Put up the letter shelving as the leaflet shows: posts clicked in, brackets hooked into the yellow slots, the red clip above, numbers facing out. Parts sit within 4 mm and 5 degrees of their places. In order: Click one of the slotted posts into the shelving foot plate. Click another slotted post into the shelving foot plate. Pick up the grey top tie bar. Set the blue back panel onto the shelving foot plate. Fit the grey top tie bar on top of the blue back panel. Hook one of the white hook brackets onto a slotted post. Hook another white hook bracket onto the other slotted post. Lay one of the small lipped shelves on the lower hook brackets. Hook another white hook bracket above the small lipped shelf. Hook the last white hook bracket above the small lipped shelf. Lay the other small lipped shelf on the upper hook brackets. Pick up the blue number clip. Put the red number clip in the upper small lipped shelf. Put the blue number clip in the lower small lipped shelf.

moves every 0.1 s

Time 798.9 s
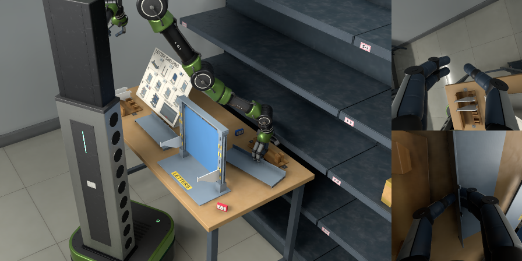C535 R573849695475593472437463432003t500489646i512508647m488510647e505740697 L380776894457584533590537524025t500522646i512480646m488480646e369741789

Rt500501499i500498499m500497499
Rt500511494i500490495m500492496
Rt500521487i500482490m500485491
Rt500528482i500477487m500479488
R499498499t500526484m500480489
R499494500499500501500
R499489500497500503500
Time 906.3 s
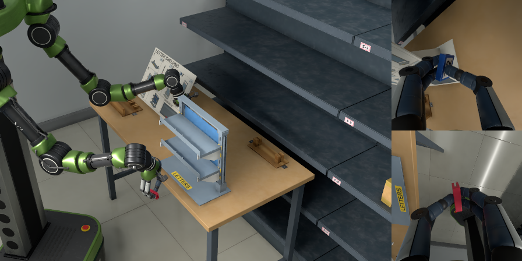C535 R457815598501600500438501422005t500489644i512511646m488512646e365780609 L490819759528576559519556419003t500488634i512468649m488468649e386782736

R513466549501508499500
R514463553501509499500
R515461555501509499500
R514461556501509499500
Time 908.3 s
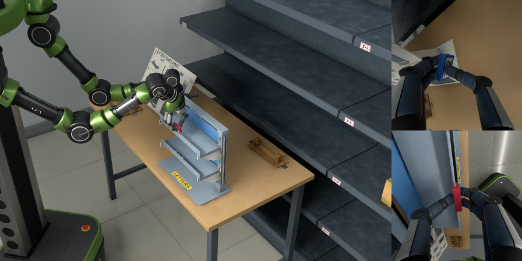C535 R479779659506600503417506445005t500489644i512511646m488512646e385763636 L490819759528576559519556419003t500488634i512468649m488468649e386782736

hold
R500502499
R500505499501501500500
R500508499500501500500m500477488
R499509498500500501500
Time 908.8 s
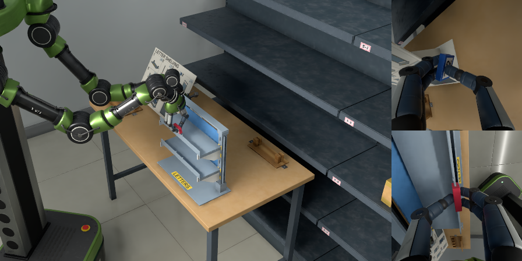C535 R480780659506600503416507446005t500489644i512511646m488512646e385764636 L490819759528576559519556419003t500488634i512468649m488468649e386782736

R499508499499500502500
R499507499499500502500
hold
R499502499499500501500
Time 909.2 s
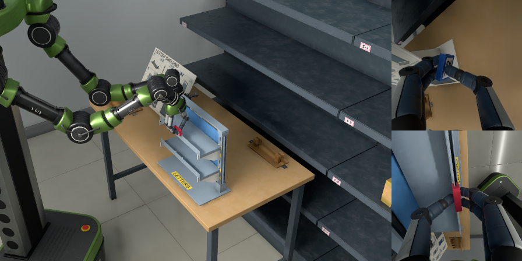C535 R480782659504600502416505446005t500489644i512511646m488512646e385763636 L490819759528576559519556419003t500488634i512468649m488468649e386782736

hold
hold
hold
R500502500
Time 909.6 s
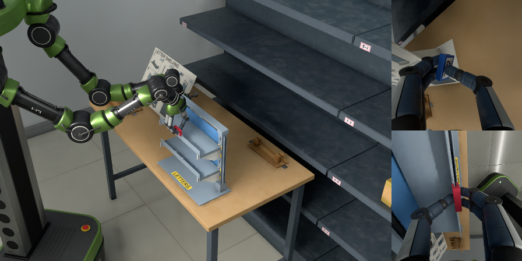C535 R480782659503600502416504446005t500489644i512511646m488512646e385763636 L490819759528576559519556419003t500488634i512468649m488468649e386782736

R501502501
R502502502499500501500
R503502502
R503502502499500502500
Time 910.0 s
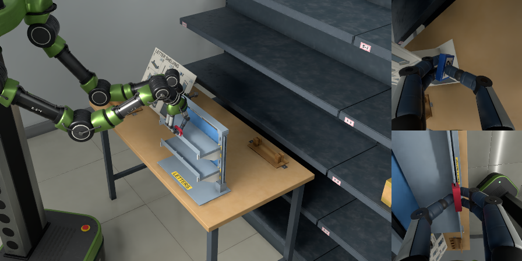C535 R481783660502600501416502446005t500489644i512511646m488511646e386762637 L490819759528576559519556419003t500488634i512468649m488468649e386782736

R502501501498500503500
R500500501497500504500t500522489i500476487
R499502500495500506500
R499502500496500505500
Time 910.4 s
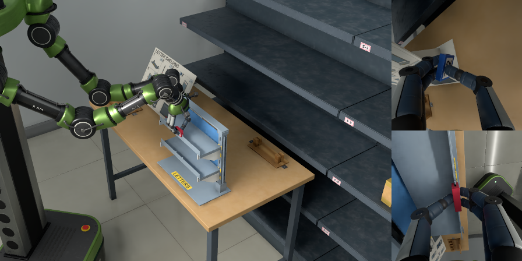C535 R481784660497600497416496446005t500488644i512511646m488511646e388759638 L490818759528576559519556419003t500488634i512468649m488468649e386782736

hold
hold
hold
hold
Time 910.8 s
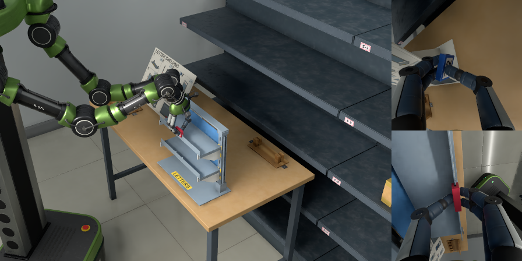C535 R481784660495600496416494446005t500488644i512511646m488511646e389758639 L490819759528576559519556419003t500488634i512468649m488468649e386782736

hold
R499501499499500502500
R499504500498500503500
R499505500498500503500
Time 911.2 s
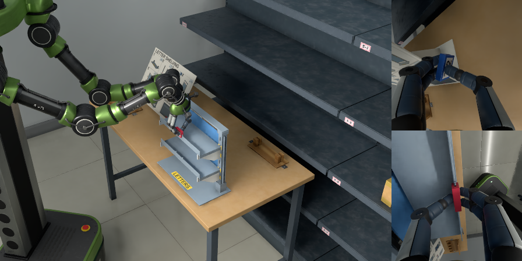C535 R481785660493600495416491446005t500488644i512511646m488511646e389757639 L490819759528576559519556419003t500488634i512468649m488468649e386782736

R499505500
R499505499
R499505499
R498504499
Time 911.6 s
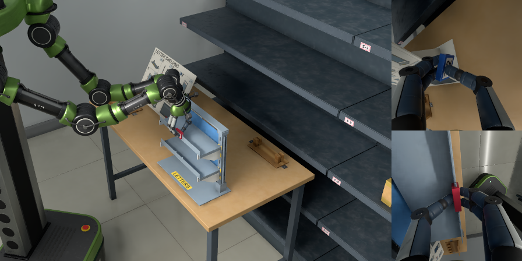C535 R481787660492599494416490446005t500488644i512511646m488511646e390756639 L490819759528576559519556419003t500488634i512468649m488468649e386782736

R498503499
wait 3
R499500500t500512495i500488495m500488495
Rt500501500i500499500m500499500
Rt500499500i500501500m500501500
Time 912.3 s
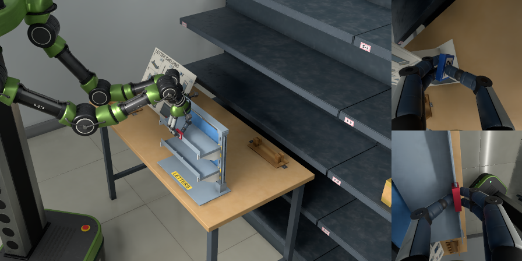C535 R481787660492599494416490446008t500487645i512512646m488513646e390756639 L490819759528576559519556419003t500488634i512468649m488468649e386782736

Rt500497500i500502500m500502500
Rt500496499i500503499m500503499
R498500499t500491500i500508500m500508500
Ri500509500m500509500
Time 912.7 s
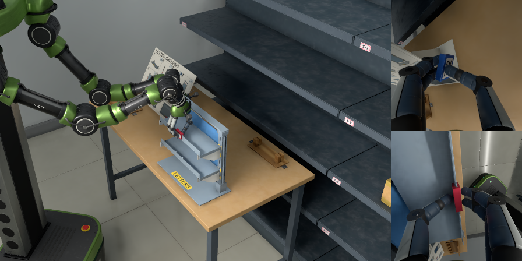C535 R481787661492599494416490446020t500481645i512518646m488518646e390756639 L490819759528576559519556419003t500488634i512468649m488468649e386782736

Rt500494501m500506501
hold
hold
R499497499
R499493499
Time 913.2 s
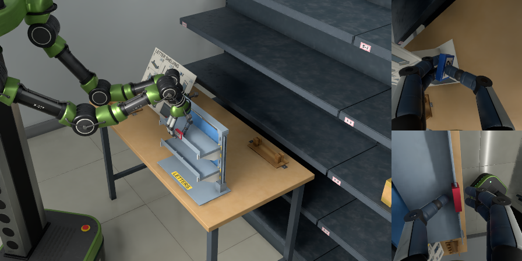C535 R481787660492599494416490446028t500477645i512523646m488522647e389757639 L490819759528576559519556419003t500488634i512468649m488468649e386782736

R500486500
R500479500
R501475501
R501474500
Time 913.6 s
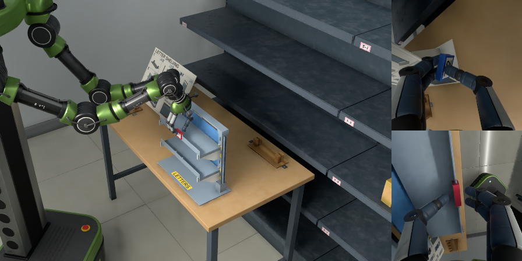C535 R482782661492599494416490446028t500477645i512523646m488522647e391754640 L490819759528576559519556419003t500488634i512468649m488468649e386782736

R500478500
hold
R499493499
hold
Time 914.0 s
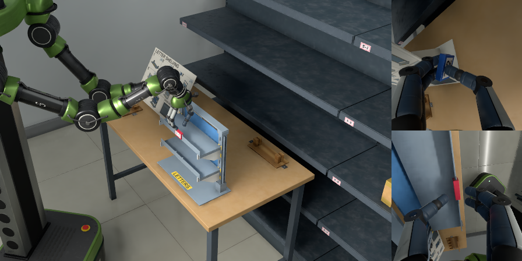C535 R482777661492599494416490446028t500477645i512523646m488522647e392752640 L490819759528576559519556419003t500488634i512468649m488468649e386782736

hold
hold
R497496492498499498500 L492499493500502499500
R495493483496498496500 L485499485500505499500
